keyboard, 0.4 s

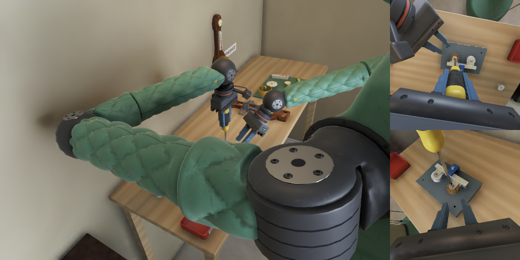R 112 776 905, -64 74 -20, -29 0 96, 30. L 49 653 885, 0 100 0, -60 0 -80, 29. Camera 848, -6 61 79, 99 10 0

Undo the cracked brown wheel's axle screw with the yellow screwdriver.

L> f1 e39 x29
